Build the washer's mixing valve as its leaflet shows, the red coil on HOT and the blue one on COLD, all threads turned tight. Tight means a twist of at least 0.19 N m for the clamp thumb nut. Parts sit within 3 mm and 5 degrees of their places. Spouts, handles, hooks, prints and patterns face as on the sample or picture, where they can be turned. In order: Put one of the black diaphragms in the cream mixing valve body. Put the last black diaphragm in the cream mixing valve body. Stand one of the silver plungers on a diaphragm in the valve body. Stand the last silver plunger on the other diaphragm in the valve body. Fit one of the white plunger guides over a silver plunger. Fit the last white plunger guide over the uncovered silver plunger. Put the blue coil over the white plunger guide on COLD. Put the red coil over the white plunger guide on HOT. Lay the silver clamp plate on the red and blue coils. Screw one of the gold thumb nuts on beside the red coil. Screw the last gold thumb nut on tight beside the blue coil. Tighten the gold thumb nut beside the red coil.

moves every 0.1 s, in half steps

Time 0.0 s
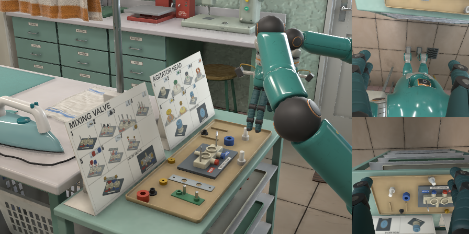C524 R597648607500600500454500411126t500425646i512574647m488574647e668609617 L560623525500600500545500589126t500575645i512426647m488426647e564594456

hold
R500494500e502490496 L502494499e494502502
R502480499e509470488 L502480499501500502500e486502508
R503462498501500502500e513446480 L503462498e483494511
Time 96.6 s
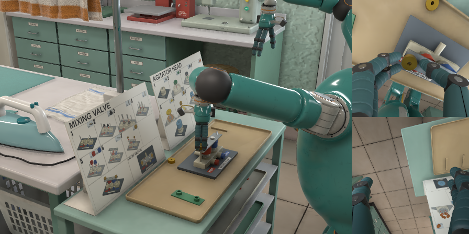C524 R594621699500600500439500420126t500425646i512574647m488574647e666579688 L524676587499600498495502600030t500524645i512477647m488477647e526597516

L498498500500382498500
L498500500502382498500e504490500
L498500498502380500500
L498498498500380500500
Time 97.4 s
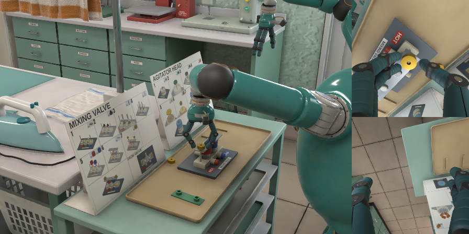C524 R594621699500600500439500420126t500425646i512574647m488574647e666579688 L523676587502600499403502477030t500524645i512477647m488477647e527594516

L502500498502384500500e506488496
L500502498500402498500
L500504500500424498500
L500504500500458500500
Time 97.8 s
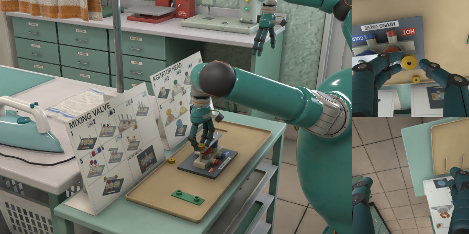C524 R594621699500600500439500420126t500425646i512574647m488574647e666579688 L524676586502600501442502418030t500524645i512477647m488477647e528593515

hold
hold
hold
L500498500500504498500t500495500i500505500m500505500
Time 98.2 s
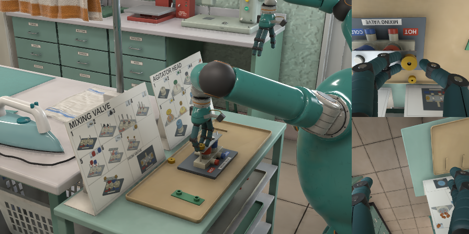C524 R594621699500600500439500420126t500425646i512574647m488574647e666579688 L524676586501600501447502415030t500524645i512477647m488477647e528593515

L500498500502514498500
L500500500500544500500t500495500i500505500m500505500
L500500500500574500500t500497499i500503499
L500500502500594500500t500488496i500510497m500510497e498502504
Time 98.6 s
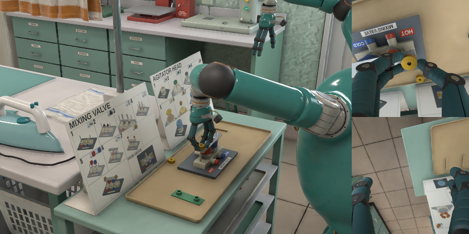C524 R594621699500600500439500420126t500425646i512574647m488574647e666579688 L524676587503600501424503435020t500519645i512482647m488482647e528594515

L500500500500606500500t500484493i500513495m500512495
L500500500498612502500t500483493i500513495m500513495
L500500502498614502500
L500498500500614500500t500483493m500513495
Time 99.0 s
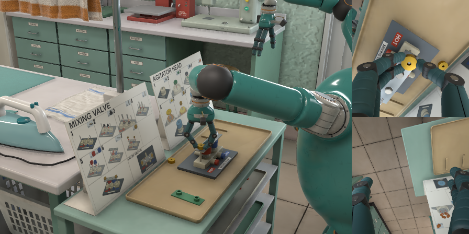C524 R594621699500600500439500420126t500425646i512574647m488574647e666579688 L524676587502600498400503510016t500517645i512484646m488484646e527595516

L500498500500612500500t500486494i500510497m500511496e498504504
L502500500500612502500
L502500500498614502500t500484493i500511496m500513495
L500500498498612500500t500485494i500510496m500511496e498504500
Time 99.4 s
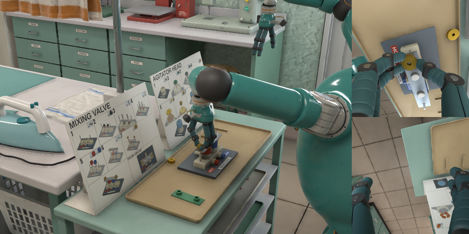C524 R594621699500600500439500420126t500425646i512574647m488574647e666579688 L524676587501600497440503580016t500517645i512484646m488484646e526597517

L500500498500612500500
L500498498500614500500t500483492i500512495m500513495
L500500498500612502500e500504496
L500500498500612502500
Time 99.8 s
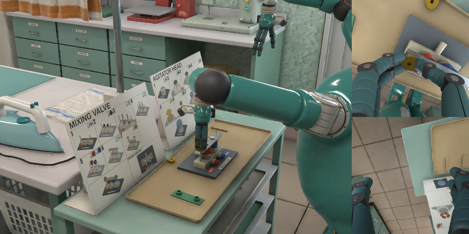C524 R594621699500600500439500420126t500425646i512574647m488574647e666579688 L524676587499600498518502598016t500517645i512485646m488484646e526598516

L500498496500614502500
L498500496498612502500e500504492
L498500496498614502500
L498498496498614500500t500482492m500513495
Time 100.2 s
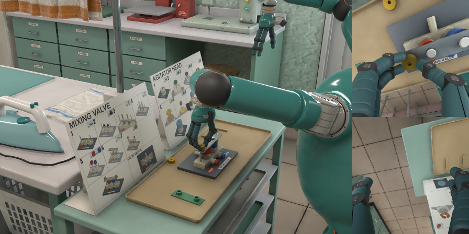C524 R594621699500600500439500420126t500425646i512574647m488574647e666579688 L524676587497600499585503552016t500517645i512485646m488484646e526599514

L498498496500612500500t500481491i500513495e502506490
L498500498500612500500m500514494
L496498498500614502500
L496500498500614502500e502500492
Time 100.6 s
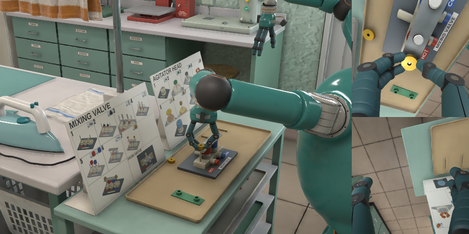C524 R594621699500600500439500420126t500425646i512574647m488574647e666578687 L524677587498600502596502472016t500517644i512485646m488484646e526601512

L496498498498610502500
L496498498498594500500t500480491
L496500500500572500500i500514494
L496498500500542500500
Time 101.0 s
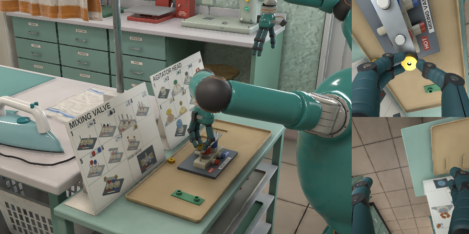C524 R594621699500600500439500420126t500425646i512574647m488574647e666578687 L524677586500600503556502417015t500517644i512485646m488484646e526602512

L498498500
hold
hold
L498500500500496500500t500490496i500507497m500507497
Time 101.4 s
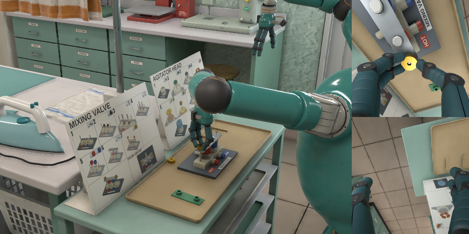C524 R594621699500600500439500420126t500425646i512574647m488574647e666578687 L524677586500600502551502414015t500517644i512485646m488484646e526602512

L500500500500492500500t500499500i500501500m500501500
L500496500500480500500t500501500i500499500m500499500
L500494500500464500500t500503500i500497500m500498500
L500496500500436500500t500503500i500496500m500497500
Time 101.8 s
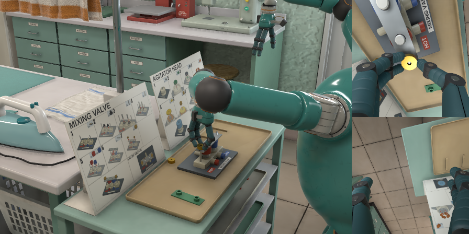C524 R594621699500600500439500420126t500425646i512574647m488574647e666578687 L524676586500600502563502422020t500519645i512482646m488482646e526602512

L502498500500408500500t500503500e502488506
L502500502500390500500
L502500502502382500500i500498500m500498500
L500500502502382500500t500501500i500498500m500498500
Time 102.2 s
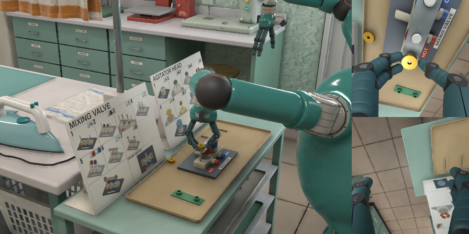C524 R594621699500600500439500420126t500425646i512574647m488574647e666579688 L524676587498600501597502476025t500522645i512479646m488480646e526600513

L500500502502380498500t500502500m500498500e502488508
L500500502502382498500
L500498504500382500500i500499500m500499500
L500500502500382500500
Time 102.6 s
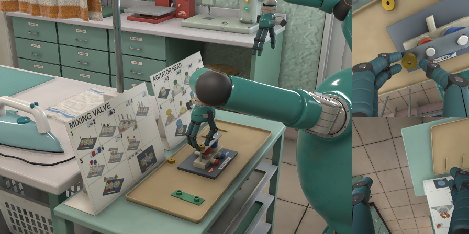C524 R594621699500600500439500420126t500425646i512574647m488574647e666579687 L524676587498600499574502568029t500524645i512478646m488478646e526599515

L498500502502382500500e502490506
L498500500502380498500
L498500500500380498500
L498500500500380500500
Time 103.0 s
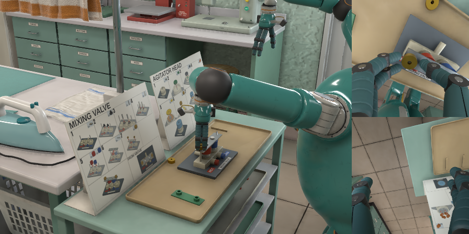C524 R594621699500600500439500420126t500425646i512574647m488574647e666579688 L524676587499600498506502600030t500524645i512477646m488477646e526597516

L498500500500382500500e502492502
L498500500502382500500
L498500500502380500500e504490500
L498500498500382500500
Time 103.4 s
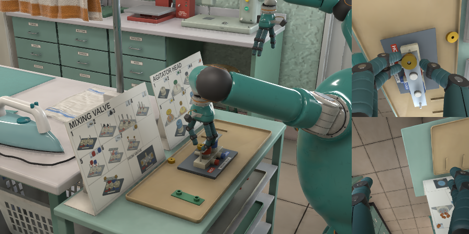C524 R594621699500600500439500420126t500425646i512574647m488574647e666579688 L524676587501600498420502560030t500524645i512477646m488477646e527596516

L500500498500380498500
L500502498502380498500e504492496
L500500498502380500500
L500498498500382500500
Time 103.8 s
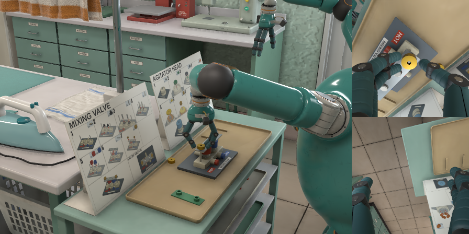C524 R594621699500600500439500420126t500425646i512574647m488574647e666579688 L524676587502600500403502476030t500524645i512477646m488477646e527594515

L502500498500386500500e504492496
L502504498500402498500
L500506498500426498500
L500506500500458500500
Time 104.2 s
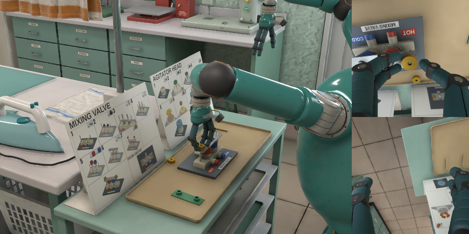C524 R594621699500600500439500420126t500425646i512574647m488574647e666578687 L524676586502600501438502422030t500524645i512477646m488477646e528593515

L500500500
L500498500500498500500
hold
Lt500497500i500503500m500503500
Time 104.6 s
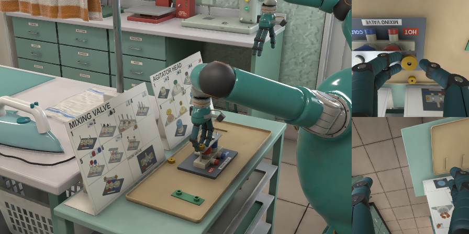C524 R594621699500600500439500420126t500425646i512574647m488574647e666578687 L524676586502600501448502415030t500524645i512477646m488477646e528593515

L500500500502504500500t500496500i500504500m500504500
L500500500502514498500m500504500
L500498500500544498500t500496500i500504500m500504500e500498500
L498498500500574500500t500500501i500500501m500500501
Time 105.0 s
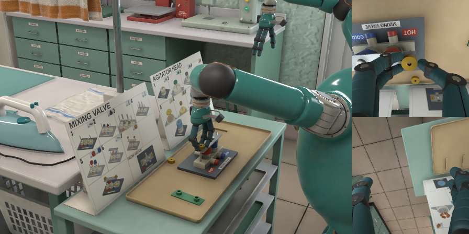C524 R594621699500600500439500420126t500425646i512574647m488574647e666578687 L524676586503600502441503420023t500520645i512481646m488481646e528593515

L500500502500594502500t500491497i500507498m500506498
L500500502500606502500t500480491i500515494m500515494
L500502500498612500500t500478489i500517493m500518493e496506508
L500500500498614500500t500482492i500513495m500514495
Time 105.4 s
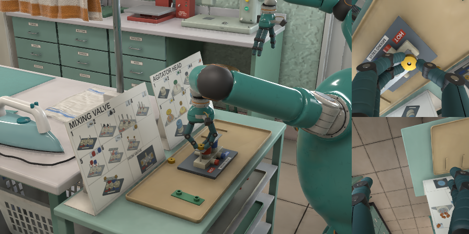C524 R594621699500600500439500420126t500425646i512574647m488574647e666579688 L523677587503600499401503488016t500517644i512484645m488484646e527595516

L502498500500614500500t500480491i500515495m500516494
L502498500500614500500t500478490i500517494m500518493e498502504
L502500500500612502500t500475488i500518493m500520492
L502500500498614502500t500475487i500518492
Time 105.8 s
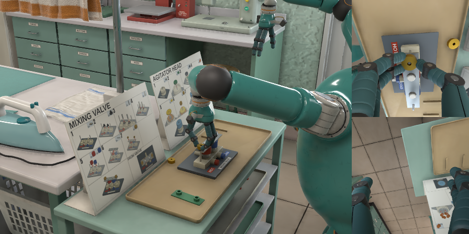C524 R594621699500600500439500420126t500425646i512574647m488574647e666579688 L524677587502600498425503566015t500517644i512485646m488484646e526596517

L502498498498614502500t500476488m500518492
L500500498500612500500t500477489i500516493m500517493e500502498
L500500498500612500500t500478489
L500498498500612502500t500478490i500515494
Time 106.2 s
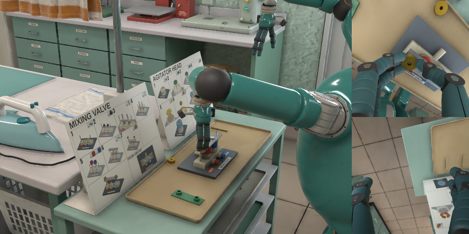C524 R594621699500600500439500420126t500425646i512574647m488574647e666579687 L524677587500600497487503599015t500517644i512485646m488484646e526597517

L500500498500614502500m500516494
L500500498498612500500
L500500498498614500500e500504494
L498500496500614502500t500479490i500514494
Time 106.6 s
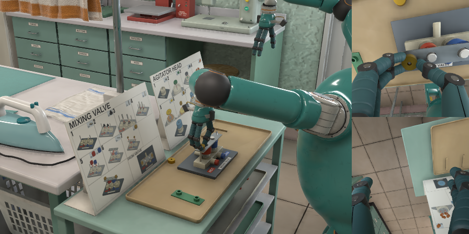C524 R594621699500600500439500420126t500425646i512574647m488574647e666579687 L524677587498600498573503569015t500517644i512485646m488484646e526599515

L498500496500612502500
L498500498498612500500t500480491m500515494e500504490
L498500498498612500500
L498500498500614500500
